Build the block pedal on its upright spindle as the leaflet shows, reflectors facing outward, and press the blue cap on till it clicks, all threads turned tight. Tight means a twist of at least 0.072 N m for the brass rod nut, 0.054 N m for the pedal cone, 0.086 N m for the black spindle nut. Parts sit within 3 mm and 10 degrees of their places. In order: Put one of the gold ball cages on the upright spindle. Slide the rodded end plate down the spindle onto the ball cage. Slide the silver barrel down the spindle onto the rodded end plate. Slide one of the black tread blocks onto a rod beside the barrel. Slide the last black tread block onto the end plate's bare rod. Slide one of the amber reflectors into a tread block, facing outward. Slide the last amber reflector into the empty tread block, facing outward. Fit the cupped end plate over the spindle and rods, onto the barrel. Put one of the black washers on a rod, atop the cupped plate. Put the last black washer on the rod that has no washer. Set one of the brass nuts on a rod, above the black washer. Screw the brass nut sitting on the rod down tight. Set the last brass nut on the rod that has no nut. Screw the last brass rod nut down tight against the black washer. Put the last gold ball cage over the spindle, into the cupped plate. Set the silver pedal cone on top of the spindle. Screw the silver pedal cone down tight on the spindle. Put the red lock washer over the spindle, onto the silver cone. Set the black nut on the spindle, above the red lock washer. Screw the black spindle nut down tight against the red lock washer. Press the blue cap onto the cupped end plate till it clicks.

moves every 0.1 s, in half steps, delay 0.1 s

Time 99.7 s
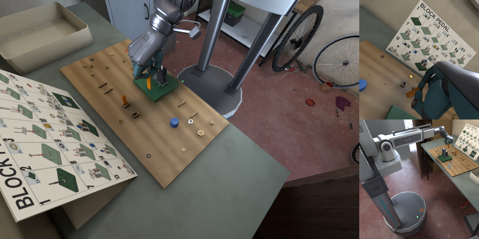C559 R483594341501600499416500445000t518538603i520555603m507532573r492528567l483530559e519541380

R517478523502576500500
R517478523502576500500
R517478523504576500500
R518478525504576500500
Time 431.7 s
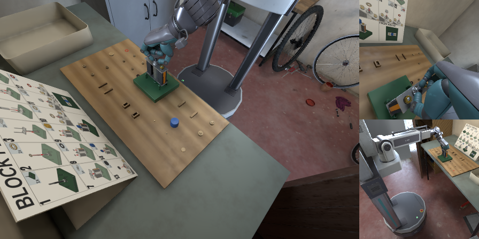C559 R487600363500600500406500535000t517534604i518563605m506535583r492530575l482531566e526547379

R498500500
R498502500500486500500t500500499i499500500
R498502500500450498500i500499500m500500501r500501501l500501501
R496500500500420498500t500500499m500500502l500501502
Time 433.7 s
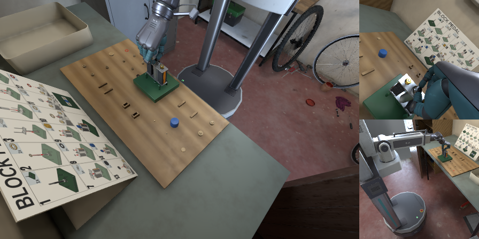C559 R486600363500600500448500415000t517534604i518561604m507536586r492531578l482532570e513546407

Rt501508496i501493496m500498496r500499496l502499496
Rm500498496r500499496
Rt501508497i502492497m500498496r500499496l502499496
Rm500498496r500499496l501499496
Rt501513493i502488493m500499496r500499496
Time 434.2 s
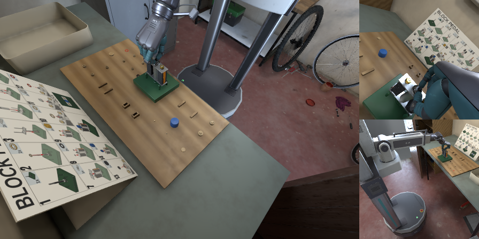C559 R486600363500600500448500415000t518535604i519560604m507534581r492530574l483531565e513546407

R500502500500504498500t502519488i503482488m500499496r500499496l501500497
R500502500500510500500t503520487m500499496r500499496l501500497
R500502500500516500500t503521486i504483489m500499496r500499496
R500504500500528500500m500499496r500499496l500500498
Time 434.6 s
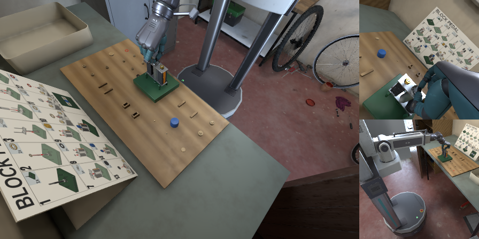C559 R485600363500600500444500417000t517535604i519559603m507532576r492528569l484530560e514546406

R502504500500544500500t503521485m500500496r500500496l500500498
R502504500500550500500
R500504500500544500500
R500504500500534500500m500501498r499500497l500501499
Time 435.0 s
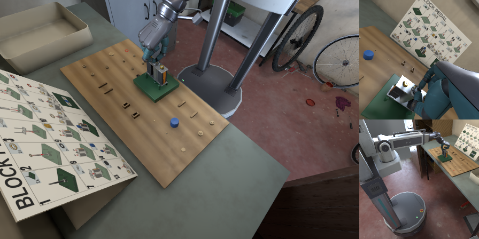C559 R486600364501600500422500437000t517536605i519559603m507532572r492528566l483530558e520546403

R500504500502526500500
R500504500502522500500
R500504500500520500500
R500504500500520500500
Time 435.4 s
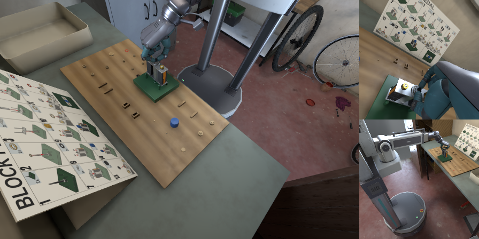C559 R486600364500600500412500453000t517536605i519559603m507533570r492528564l483531556e523546400

R500504500500522500500
R498504498502522498500
R500504498502522498500
R500504500500522500500
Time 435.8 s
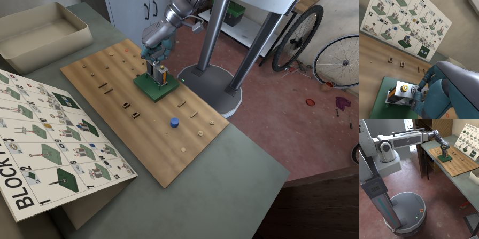C559 R486600364501600500406501467000t517536605i519559603m507533570r492528564l483531556e525546396

R498504500500522500500
R498504498500522500500
R500504498500522500500t503521483i504483489r500501498
R498504498502522500500
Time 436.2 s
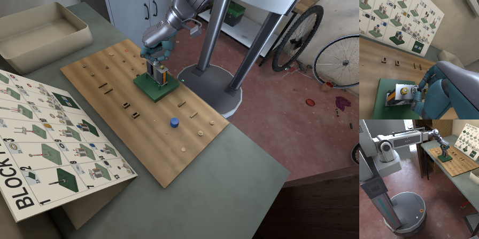C559 R486600364500600499402500483000t517536605i519559603m507533570r492528564l483531556e526546393

R498504498502522498500
R498504500500522498500
R498504500500522500500
R498504498502522500500
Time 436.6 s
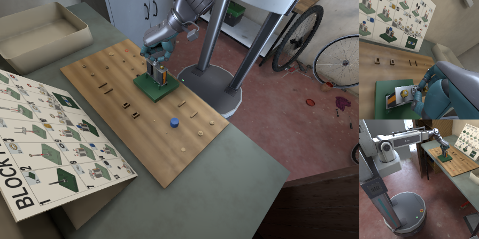C559 R487600364501600499400501498000t517536605i519559603m507533570r492529564l483531556e527546389

R498504498502522500500
R498504500500518500500
R498504500500512498500
R498504500500510498500
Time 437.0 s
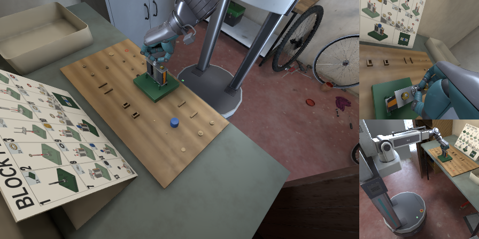C559 R487600364500600500401500512000t517536605i519559603m507533570r492529564l483531556e527546385

R496504500500508500500
R496504500500508500500
R498504500500508498500
R498506500500508498500
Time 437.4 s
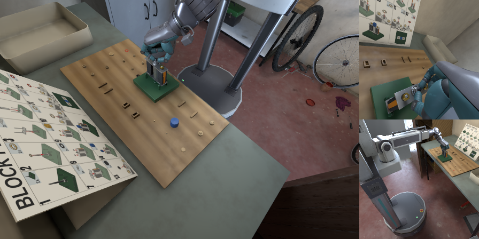C559 R487600364500600500402500518000t517536605i519559603m507533570r492529564l483531556e527546384

R496506500500508500500t504521482i504483490
R496504500502508500500
R496504500502508498500
R496502500500498500500
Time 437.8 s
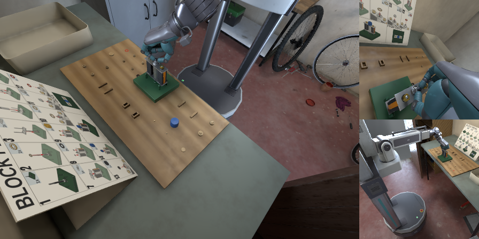C559 R487600364500600500403500523000t517536605i519559604m507533570r492529564l483531556e526546382

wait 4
R498502500t502516490i502489494r500500499
R498500500t500504498i500497499r500500499
Rt500499500i500501500r499500500l499500500
Rr499500500l499500500
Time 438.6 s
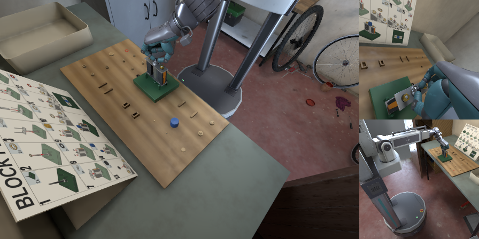C559 R487599364500600500402500521000t517535605i519559604m507533570r491529564l482531556e527546383

Rt500498500i500502500r500500499l501500500
Rr501500500l501500500
Rt500495500i499505501
Ri499505501
hold
Rt500500499i500501500m500501504r499501506l500499505
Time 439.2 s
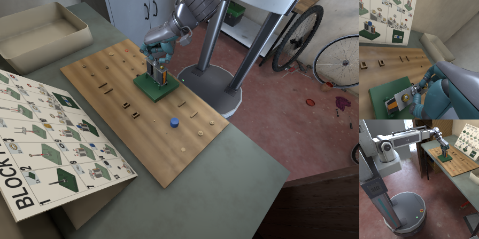C559 R487600364500600500402500521003t517530605i518565605m507533570r493529564l482531556e527546383

R498500498500494500500i500499500m500501510l500500509
R496502498500458500500m500500510l500500509
R496504498500422500500m499502509r500502508l500501508
R498504500500402500500m499503505r500501507l500501505
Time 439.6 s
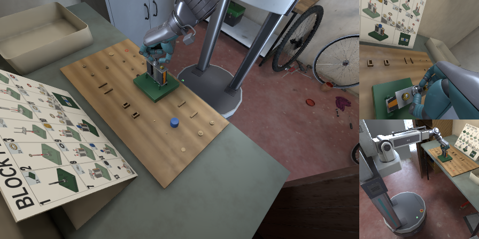C559 R487600363500600500400500493002t517531604i518564605m507533580r492530572l482531565e526546390

R496500500498398500500m500503505r500500505l500502504
R494498500498398500500m500501503r499501503l500501502
R494498500498404502500m500501502l500501503
R494498500496438502500m500500502
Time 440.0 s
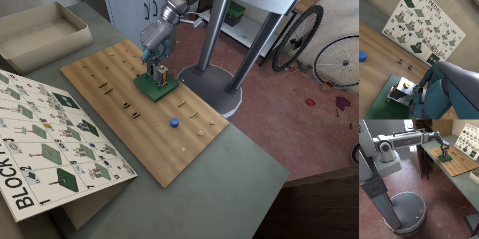C559 R486600363500600501430501428003t517531604i518564605m506536585r491531578l482532569e518546404

R496498500496476500500
hold
hold
R496502500t500502500i500498500
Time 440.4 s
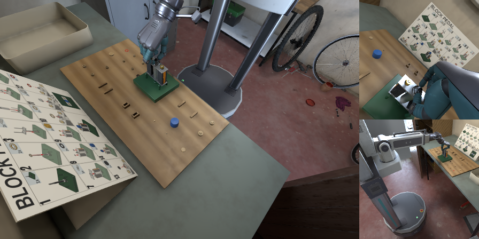C559 R486600363500600500438500421003t517531604i518564605m507536586r491532579l482532570e516546406

R496502502500498500500t500505500i501495499
hold
Ri500500499
Rt500499499i500498499
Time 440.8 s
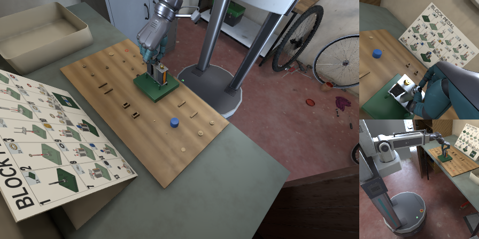C559 R486600364500600500439500421000t517535604i518562605m507536586r491532579l482532570e516546406

Rt501502498i501495497m500499498r500499497l501500499
Rt501505497i502491496m500498496r501499496l501499496
Rt501506497m500498496l502499496
Rt501508496i502490494m500498496r500499496l502499496
Rt501514492i503484490m500498496r500499496l501499496
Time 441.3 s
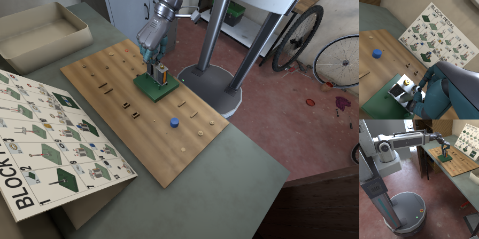C559 R486600364500600500439500421000t518535604i519561605m507534583r492531575l483531566e516546406

Rt502518489i504482488m500499496r500499496l501499496
Rt502519488m500499496r500499496l501499496
Rt503520486i504483489m500499496r500499496l501500497
Rm500499496r500499496l501500497
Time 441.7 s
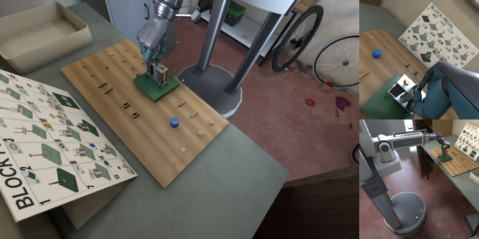C559 R486600363500600500439500421000t518535604i519559603m507533578r492530571l484530561e516546406

Rm500499496r500499496l500500498
hold
Rt502520485m500500497r500500496l500501499
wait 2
Rm500501498r500500497l500500499
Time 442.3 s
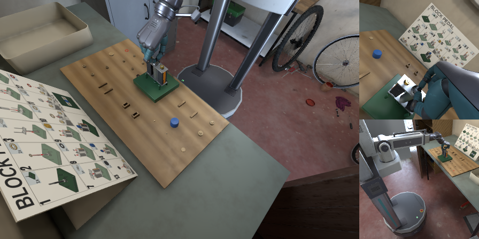C559 R486600364500600500439500421000t518536605i519559603m507532572r492529566l483531557e516546406

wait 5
R498504500500504498500
R498504500500508498500
R498504500500514500500
R498504500502518500500
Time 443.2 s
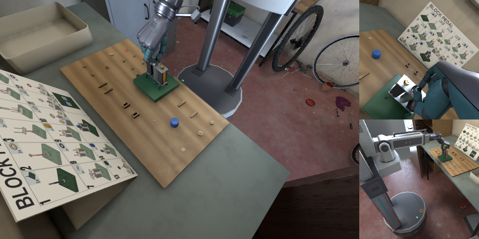C559 R486600364501600499436500423000t517536605i519559603m507533571r492529565l483531556e517546406

R498504500502516500500
R498504500500514500500
R498504500500514500500
R498504500500514500500t504520484i504483489m500500499r500500498
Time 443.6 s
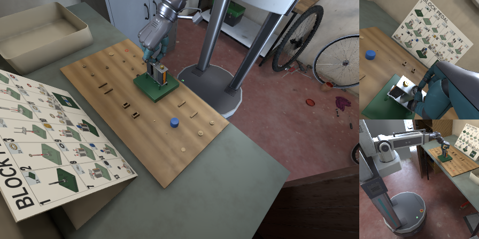C559 R486600364500600499428500431000t516536605i519559603m507533571r492529565l483531556e519546404

R498504500500510500500
R498504500500506500500
R498504500502504500500
R498504500502506500500
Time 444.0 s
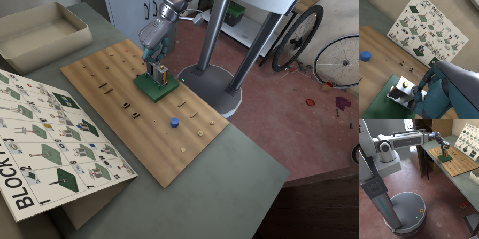C559 R486600364500600499424500435000t517536605i519559603m507533570r492529564l483531556e520546404

R498504500500506500500
R498504500500504500500
R498504500500504500500
R498504500500506498500
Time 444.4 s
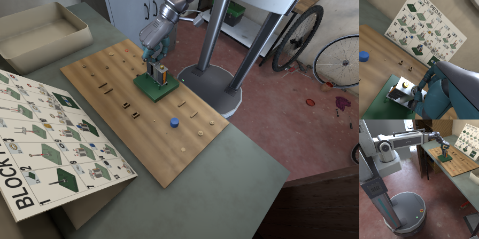C559 R486600364500600500422500438000t517536605i519559603m507533570r492529564l483531556e520546403

R498504500500506498500
R498500500500500500500
Rt505520483i504483490
hold
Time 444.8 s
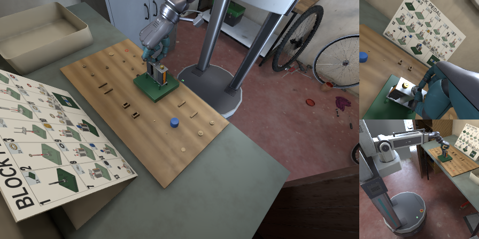C559 R486600364500600499421500439000t516536605i519559604m507533570r492529564l483531556e521546403

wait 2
Rt504520485i503484491
R498500498t502509494i502493496r500500499
Rt500499500i500501500r500500501
Rr499500500
Rr500500499
Rt500498500i499502500r500500499
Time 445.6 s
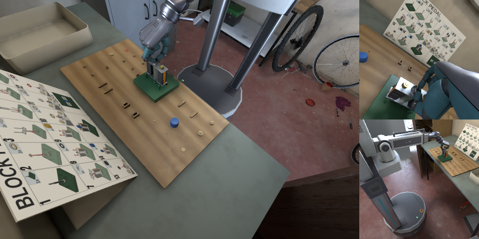C559 R486599364500600499421500439000t517536605i519560604m507533570r492528565l483531556e521546403

Rt500497500i499503501
Rt500495502i499505501
Rt500497500i499503501
Rm500502505r500501504l499501504
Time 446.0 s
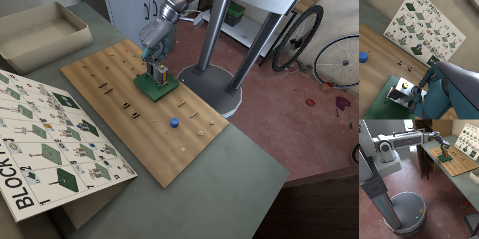C559 R486600363500600499421500439002t517531606i518564605m507533570r492528564l483531556e521546403

R498498502m500501510r499501505l500500505
R496488502m500500510l500501510
R494476506m499502509r499502509l500499508
R485472519t501500499l500501508
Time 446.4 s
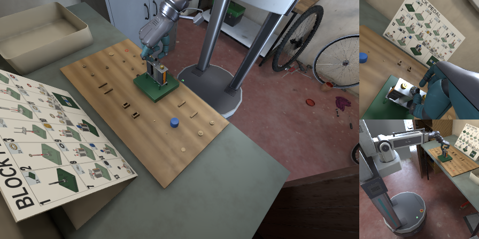C559 R485597364500600499421500439002t517531605i518564605m507533580r492530572l482531564e520544404

R472474534m500503505r500501506l500501506
R459482549m500501503l500502504
R450492563500502502500m500501503r500500501l500501502
R441510572l500501502
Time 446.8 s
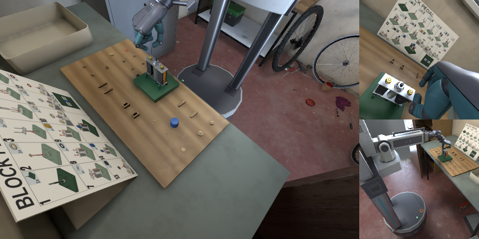C559 R478593374500600499421499439004t518531604i518564605m506536585r492531578l482532570e515540412

R439528576500502502500m500501502
R439546576500502502500
R443558574500502502500m500500501
R445564573500504502500
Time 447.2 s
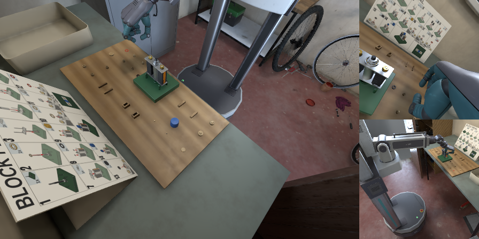C559 R465601390499600498420498440004t518531604i518564605m506536586r491531578l482532570e505548425

R443564572
R445562571500502502500
R448560567500502504500
R456554557
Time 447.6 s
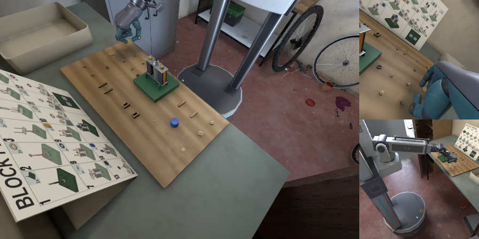C559 R454615405498600497419496441004t518531604i518564605m506536587r491531578l482532570e496559437

R465548544
R476542529
R487532515
R494518506
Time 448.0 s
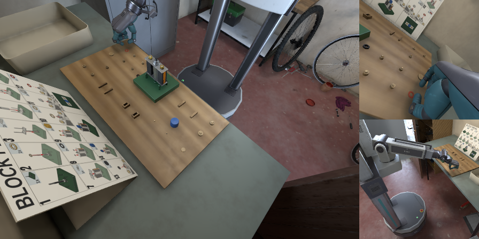C559 R449624412497600497419496442004t518531604i518564605m506536587r491531578l482532570e492566442

hold
R500502498500502500500
hold
hold
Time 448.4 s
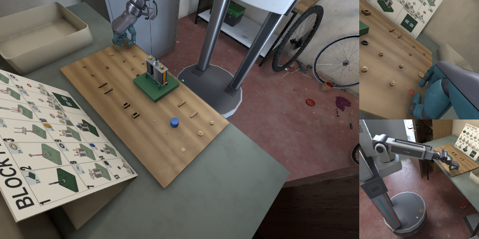C559 R449624412497600497418496442004t518531604i518564605m506536587r491531578l482532570e492567442

R500508496
R502516494502500500500
R502522494
R502520496
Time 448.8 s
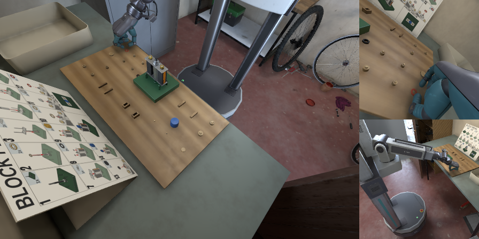C559 R449627412497600498418496442004t518531604i518564605m506536587r491531578l482532570e492569441

R500518496
R500514498
hold
R498502500
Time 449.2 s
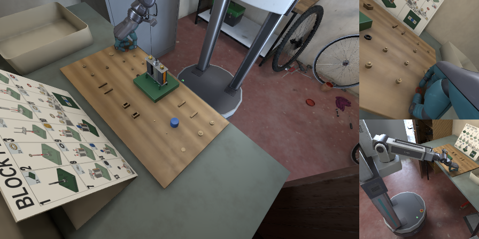C559 R449630411497600498418496442004t518531604i518564605m506536587r491531578l482532570e492571441

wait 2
Ri500501500
R500504500
hold
R498504498
R498506498
hold
Rt500501501i500499500
Rt500504501i501496500
hold
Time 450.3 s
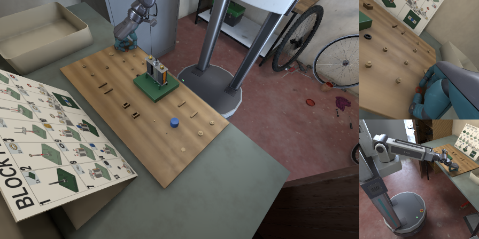C559 R449630411497600498418496442002t518532603i518563604m506536587r491531578l482532570e492572441

Rt500504501i500496500
Ri500496500
Ri500496500
Rt500498500i500499500
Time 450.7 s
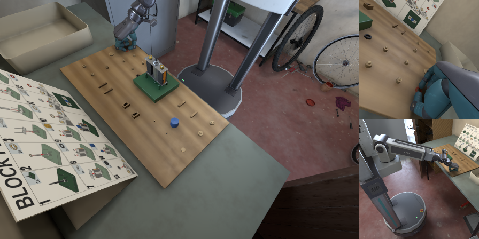C559 R449630411497600498418496442000t517535604i519560604m506536587r491531578l482532570e492571441

Rt500501499i500497498m500499498r500500497l501500498
Ri501497498m500498496r500499496l501499496
Rt501504499i501496498m500498496r500499496l502499496
Rm500498496r500499496l501499496
Rt500503499m500498496r500499496l501499496
